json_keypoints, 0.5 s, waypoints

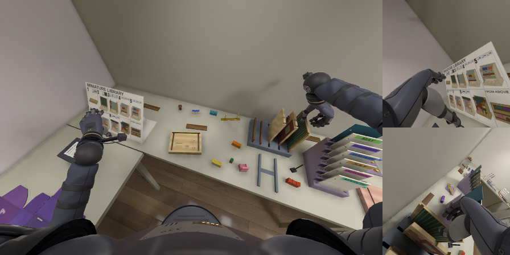R 531 -562 207, 0 0 -100, -21 -98 0, 24, tips 15 27 125, 21 66 126, 4 66 125, -12 67 122, -28 69 109. L 499 398 215, 58 27 -77, -69 -32 -64, 96, tips 15 12 123, 21 -106 124, 4 -106 125, -13 -107 122, -28 -104 102. Base. Head 0 52. Camera 125 0 668, 62 0 -79, 0 -100 0
{"right": {"points": [531.6, -561.2, 327.0, 536.2, -540.3, 206.9, 526.7, -583.2, 207.1], "thumb": [15.0, 27.1, 124.5], "index": [21.0, 66.0, 125.7], "middle": [4.1, 66.1, 125.4], "ring": [-12.4, 67.3, 121.7], "little": [-27.7, 68.8, 109.1]}, "left": {"points": [429.4, 364.8, 307.1, 459.1, 378.8, 177.9, 539.6, 416.2, 252.6], "thumb": [15.0, 12.0, 123.1], "index": [21.1, -105.7, 124.2], "middle": [4.0, -106.2, 125.3], "ring": [-12.6, -106.9, 121.5], "little": [-28.2, -104.4, 102.2]}, "base": [0.0, 0.0, 0.000], "head": [0.001, 0.908]}

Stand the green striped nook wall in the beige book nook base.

{"right": {"points": [531.9, -561.5, 300.5, 536.6, -540.8, 180.4, 527.2, -583.5, 180.6], "middle": [4.1, 66.0, 125.4], "ring": [-12.5, 67.8, 121.8], "little": [-27.6, 68.6, 109.1]}, "left": {"points": [429.5, 365.0, 306.8, 459.2, 379.1, 177.7, 539.7, 416.4, 252.3]}}
